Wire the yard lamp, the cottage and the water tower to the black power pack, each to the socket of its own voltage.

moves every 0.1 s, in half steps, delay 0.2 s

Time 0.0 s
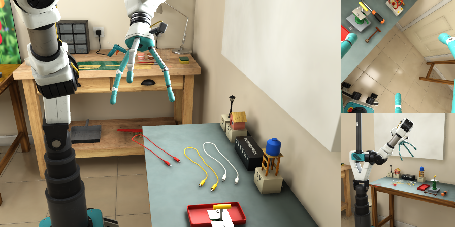C525 R478576446501574433408475471175t500404700i583548700m417548700e428506423

R496498502
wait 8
R502494504
R514482514t500506500i495497500m505497500
R526472521t500512500i490494500m510494500
R524474522t500512500i490494500m510494500
R514484514t500511500i491495500m509495500
Rt500511500i490495500m510495500
R497496500t500511500i490495500m510495500
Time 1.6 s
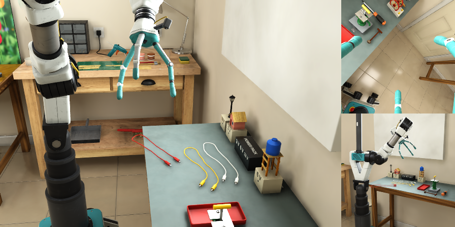C525 R482573449501574433408475471155t500416700i573542700m427542700e430503427

Rt500511500i491495500m509495500
Rt500511500i491494500m509494500
Rt500511500i491494500m509494500
R496496502t500511500i490494500m510494500
R495496503t500511500i490495500m510494500
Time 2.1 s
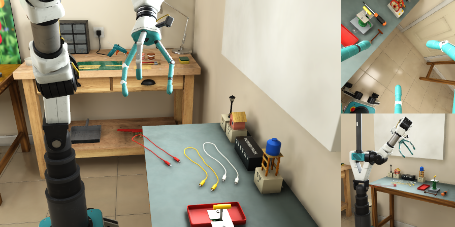C525 R483572449501574433408475471120t500435700i558533700m442533700e430503427

Rt500511500i490494500m510494500
R495496503t500511500i490494500m510494500
Rt500512500i490494500m510494500
Rt500512500i490494500m510494500
Rt500512500i490494500m511494500
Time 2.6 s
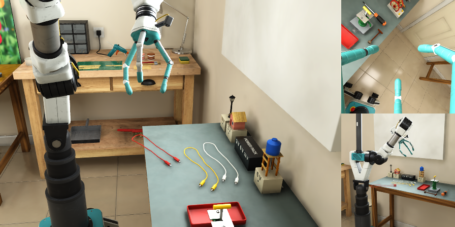C525 R482572449501574433408475471084t500452700i542524700m458524700e430503427

Rt500512500i489494500m511494500
Rt500513500i489494500m511494500
Rt500513500i489494500m511494500
R496494502t500512500i489494500m511494500
R496482502t500506500i491495500m505497500e491484498
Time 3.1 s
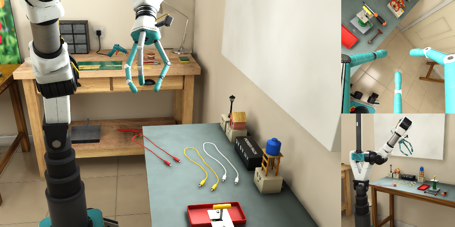C525 R482572449501574433408475471045t500473700i526515700m474515700e430503427

R494464501t500504500i495497500m505497500e485462503
R494446501t500504499i497498499m504498499e479442506
R493434502t500508498i492495497m510494497e480436509
R496434502t500499500i499499500m501499500e484438507
R497440503t500497501e489442504
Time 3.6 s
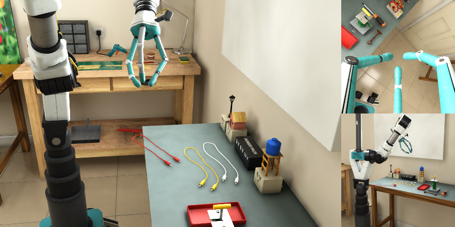C525 R482566449501574433408475471022t500484699i515509699m485509699e427494429

R500448503e493444502
R500450503t500499500e495446503
R500454503e496446502
R497464503e499450502
R497482503e500468500
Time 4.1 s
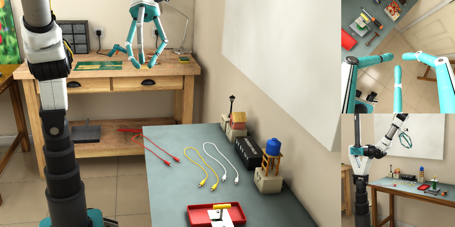C525 R482554449501574433408475471021t500483700i515508700m485508700e425481431

hold
R499498502
hold
hold
hold
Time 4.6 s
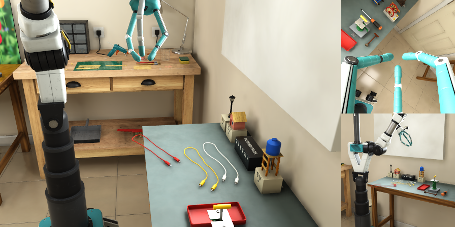C525 R482551449501574433408475471021t500483699i515508700m485508700e425477432

hold
R497502503503500500500
R499508502506502499500
R500520503513502500500e498514477
R502530504520504501500e497520469
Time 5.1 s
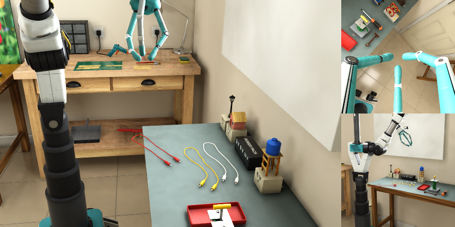C525 R482551449501575434408475471021t500483699i515508700m485508700e425477432

R504542508528506500500e496526461
R506552512534508499500e498534452
R512560517541510497500e497542443
R514568524548512498500e496550438
R518572535557514497500e499558432
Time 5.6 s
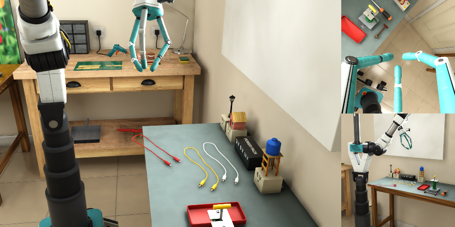C525 R484562452498587451406481471021t500483699i515508700m485508700e425482425

R520576545562518496500e499566428
R526576557568520496500e500576423
R531576566572524497500e503588423
R540570578577530498500e506598423
R549562586579534497500e508608424
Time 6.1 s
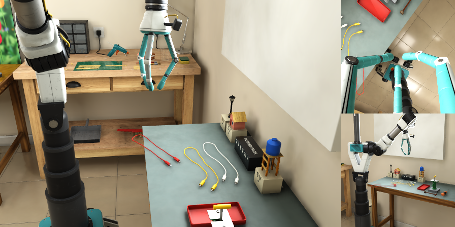C525 R489579464496600495403495478022t500483699i515508700m485508700e425495411

R557554592582540497500e511620426
R567548595584544501500e515630430
R577542596584550504500e521636440
R588540592583556508500e525638450
R598540589581560514500e531648458
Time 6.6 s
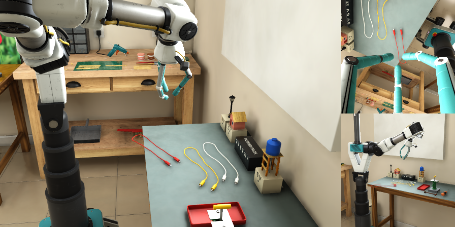C525 R502591487502585553400499507022t500483699i515508700m485508700e429519396

R601548585577564519500e537652471
R605562580571564527500e545652482
R605582577565566534500e552646499
R599604578557566541500e557642513
R588630582546566548500e561642526
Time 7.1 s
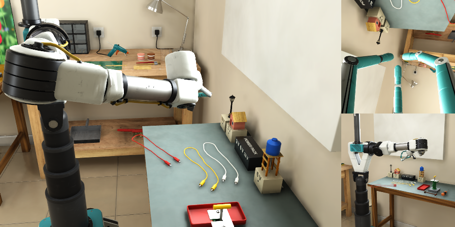C525 R525600507524547585415468542022t500483699i515508700m485508700e438551391

R576648587538566554500e571632542
R568654591529564557500
R563648587519562559500
R564622570507558558500e576580564
R562586548501552552500e567550557
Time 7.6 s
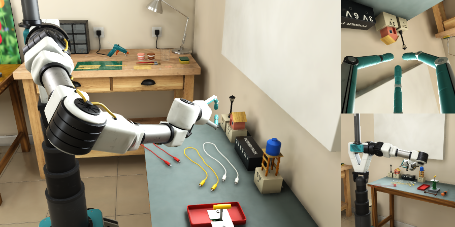C525 R544630524547538579460429558022t500483699i515508700m485508700e454579400

R551556526495542547500e556524548
R542534508492536542500e548502536
R532520502489528540500e545494534
R518516499484522541500e544484531
R504514498479514542500e546478532
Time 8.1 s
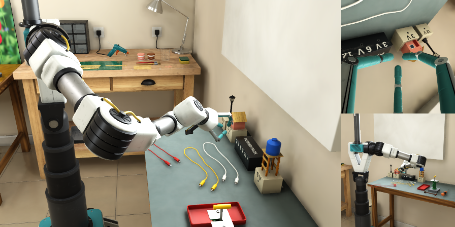C525 R556645529553557563506424564022t500483699i515508700m485508700e466585411

R490516490472510541500e547466531
R479520478462504541500e549462535
R473520463454502538500e549456535
R468516451450498537500e546452535
R468510441448498532500e542450531
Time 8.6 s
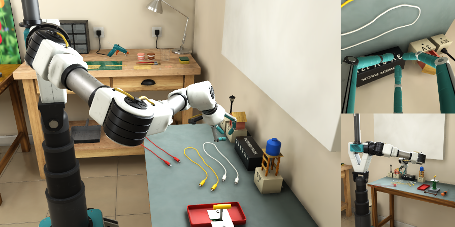C525 R554651525536582544531445578022t500483699i515508700m485508700e476579418

R469500434448496530500e541452536
R470492429447496527500e534450531
R470484429450496524500e532452531
R469476431453496523500e527450527
R470472435457496522500e524456527
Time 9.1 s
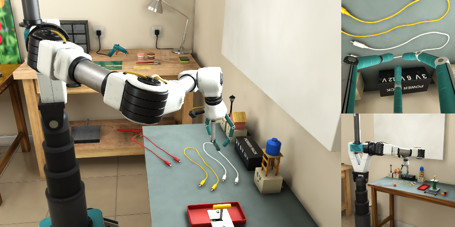C525 R546653508516598510536484592022t500483699i515508700m485508700e484569425

R472466439461498520500e520462524
R474464446465498518500e516464521
R478464451469498516500e515468520
R481466459473498514500e513472519
R484470466478498511500e508476512
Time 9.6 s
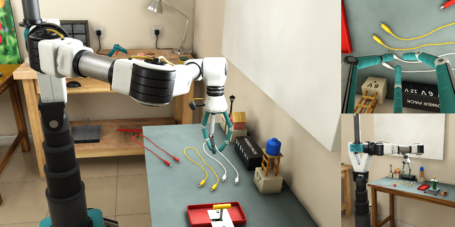C525 R540647493503598483534515593022t500483699i515508700m485508700e489560430

R487474474481500508500e507482511
R489480481488500506500e503488505
R493486489492500504500e502490504
Re500498500
hold
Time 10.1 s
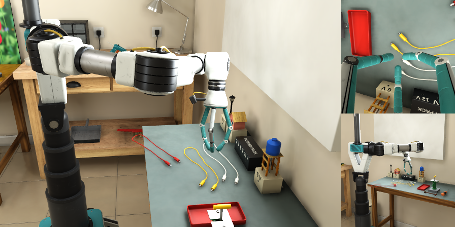C525 R538642487497596471532528590022t500483699i515508700m485508700e490556432

hold
hold
hold
R513510506
R534524509
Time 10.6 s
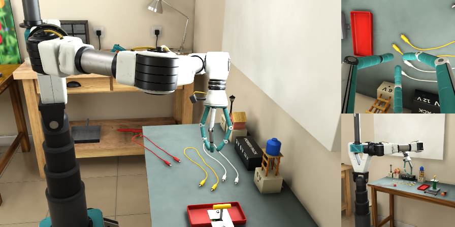C525 R538642487497595470532529590022t500483699i515508700m485508700e490556432

R562546512
R584560517
R596570518
R597570520500500497500e534536582
R579562517
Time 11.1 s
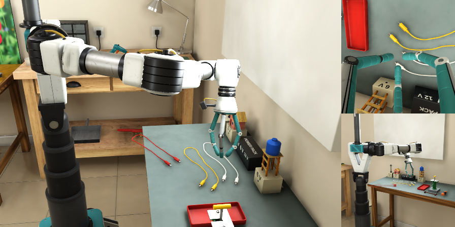C525 R551651489496595470532530590022t500483699i515508700m485508700e495561443

R555548511
R529528505
hold
R502500501
hold
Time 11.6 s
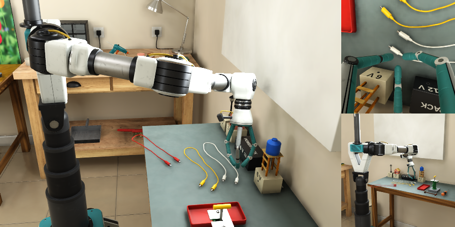C525 R563661491497595470533529590022t500483699i515508700m485508700e499566454

hold
R493524487500502500500
R490546474500504500500
R487558471
R491546482
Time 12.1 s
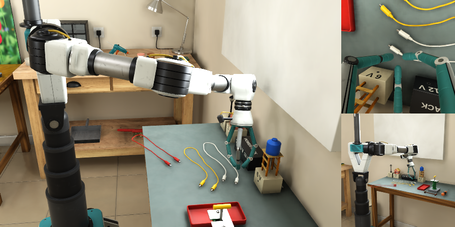C525 R562665489497595470533529590022t500483699i515508700m485508700e499568453

R494532495
R496520499
R495510493
R492504488
R492502488
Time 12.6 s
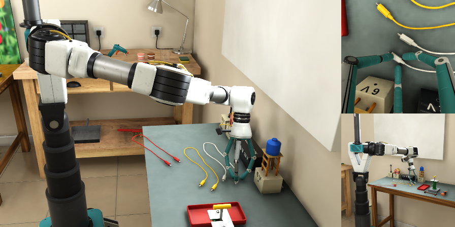C525 R562672487496595470534529589022t500483699i515508700m485508700e498571452

hold
hold
hold
R495500496t500499501i496498500m505498500
Rt500499500
R497502497493502502500i495498500m505497500
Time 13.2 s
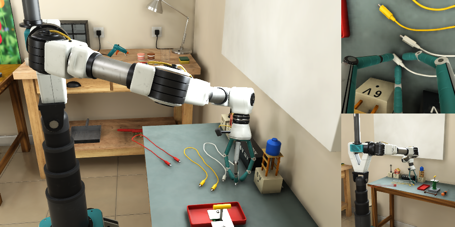C525 R561672485497595470534529589021t500483699i515508699m485508700e498571450

R497502500485502506500t500499500i496498500m505497500
R499500504478502508500i496497500m505497500
R499500507472502509500t500502499i497498499m504498498e521510582
R499502507471502510500t500507498i493497497m508496496
R501500508468502510500t500510497i488495495m512494494
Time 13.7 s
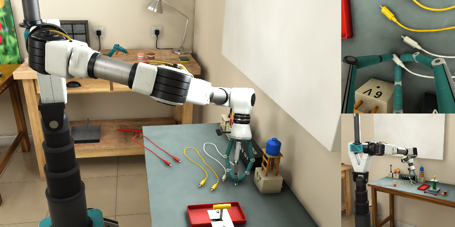C525 R561673485493592463534537586014t500482699i510505700m490505701e500572458

R501500508468502510500t500507498i488494495
R500498510471502510500
R497498507479502506500m511495496
R496496505
Ri488496495m511496496
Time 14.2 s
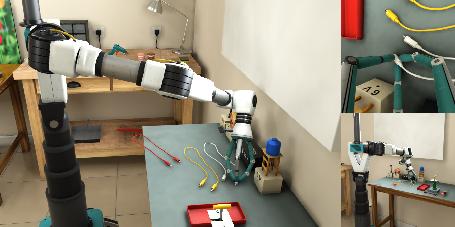C525 R561673485485581444531558575009t500486698i509503699m492504698e502577478

hold
Ri490496496
hold
R497496500500498500500i492496497m509497497
R496488502497492500500t500504499i493497498m508497498
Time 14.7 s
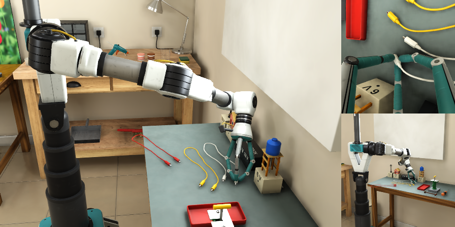C525 R561673485485580441531560573008t500486698i507504698m493504698e502578479

R493480505496482502500t500503499i494498498m507498498
R491470514493470502500
R488464521490462502500t500502500m506498498
R484462533487458503500
R483462540486456504500i494498498
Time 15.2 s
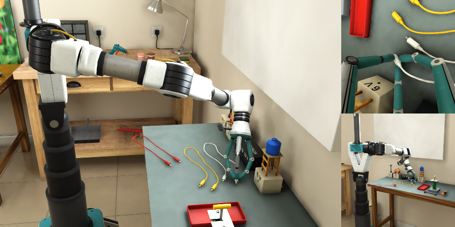C525 R561669486491578438522562575009t500486698i508504698m493504699e502574476

R480466550486454504500i495498498m505498498e504474508
R479470558486454501500e503476513
R477474564487456500500t500502499e503480518
R475480570487456500500e503486525
R475482575487456500500e502490530
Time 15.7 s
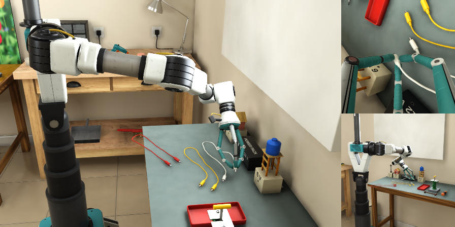C525 R559662495512571431496570572009t500485699i507504698m492504699e503569477

R474486579486456499500i496499499e501492540
R473488584487456497500e500494541
R472492585488456496500m504498498e500496544
R474494587488454496500e499498546
R475498588488454493500e498502547
